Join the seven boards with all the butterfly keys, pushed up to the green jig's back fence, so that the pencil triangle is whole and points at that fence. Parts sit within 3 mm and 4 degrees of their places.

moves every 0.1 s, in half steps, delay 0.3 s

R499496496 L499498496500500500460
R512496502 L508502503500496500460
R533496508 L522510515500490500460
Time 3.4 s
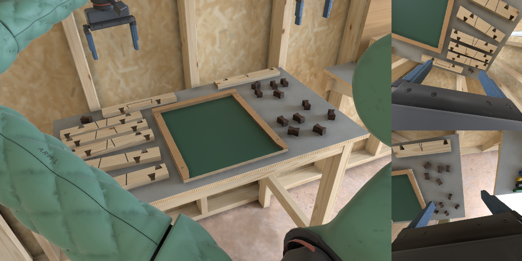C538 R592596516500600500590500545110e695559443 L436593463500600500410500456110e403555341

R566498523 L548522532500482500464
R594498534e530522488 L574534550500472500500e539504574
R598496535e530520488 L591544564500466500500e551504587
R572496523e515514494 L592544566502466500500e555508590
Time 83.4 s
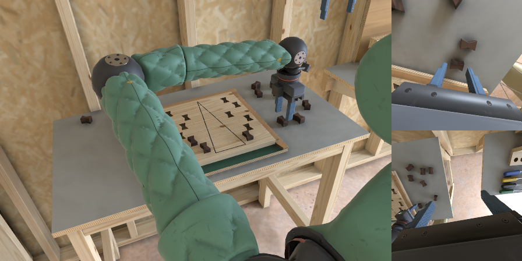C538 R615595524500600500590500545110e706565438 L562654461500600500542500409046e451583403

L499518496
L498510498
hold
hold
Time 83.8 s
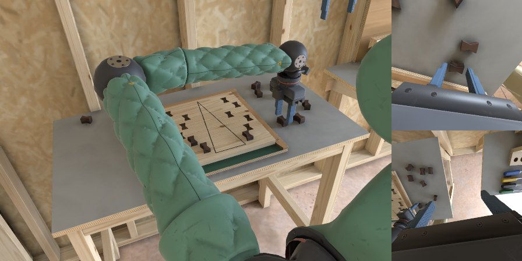C538 R615596524500600500590500545110e706565438 L563657461500600500544500410046e451585403

L500496498502500500460
L500498498502500500460
L499498496500500500460
L499498496500500500490
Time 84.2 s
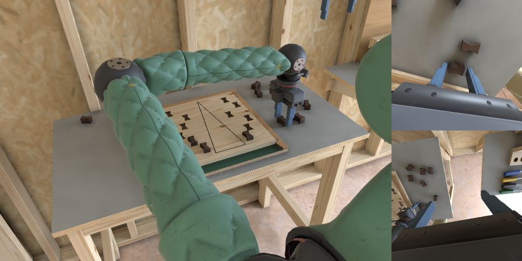C538 R615596524500600500590500545110e706565438 L562659461500600500544500410046e451586403

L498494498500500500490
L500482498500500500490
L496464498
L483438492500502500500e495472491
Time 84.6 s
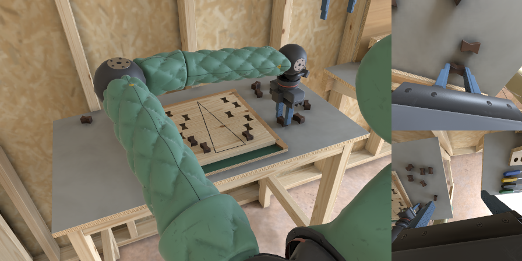C538 R615596524500600500590500545110e706565438 L562659461500600500544500410033e451586403

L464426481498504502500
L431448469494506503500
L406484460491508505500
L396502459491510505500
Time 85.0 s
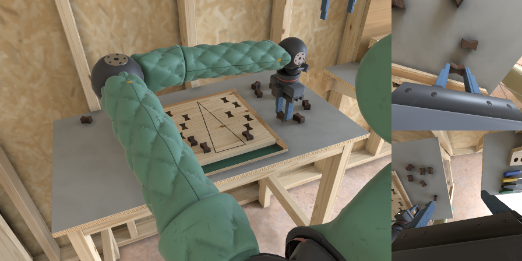C538 R615596524500600500590500545110e706565438 L561652461500600500544500410033e450581402

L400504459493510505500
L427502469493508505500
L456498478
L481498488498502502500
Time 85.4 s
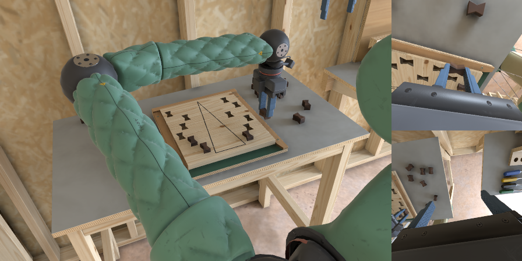C538 R615596524500600500590500545110e705565438 L546646454497600496539498408033e436579392

hold
hold
hold
L498512498e509508509
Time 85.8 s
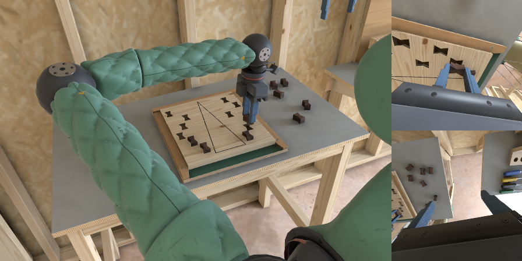C538 R616596524500600500590500545110e706565438 L532647449494600493535495406033e428579386

L500526498
L500524498
L500514498
L502504498
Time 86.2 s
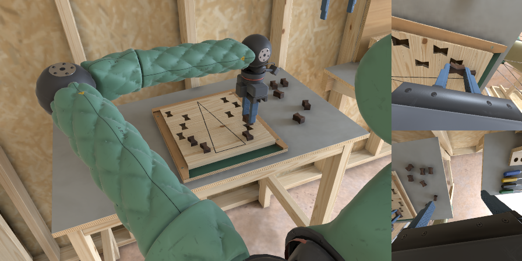C538 R615596524500600500590500545110e706565438 L532648449494600493535495406033e428579386

L504502501
L504502502
L499502504502500498500
L500504502507500495500
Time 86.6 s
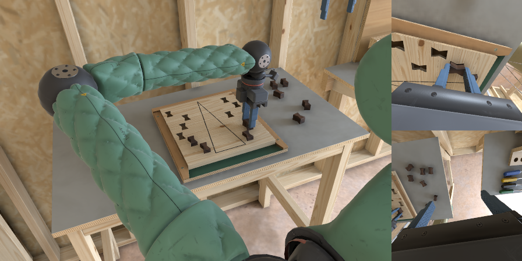C538 R615596524500600500590500545110e706565438 L532651449494600493535495406033e429581387

L500506498511500491500
L498508498511500491500
L498508498509500493500
hold
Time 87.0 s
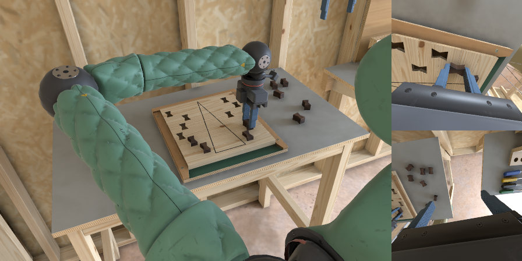C538 R615596524500600500590500545110e706565438 L532652449495600494534496406033e428582387

L500500498502500498500
hold
hold
L500500498502500500510
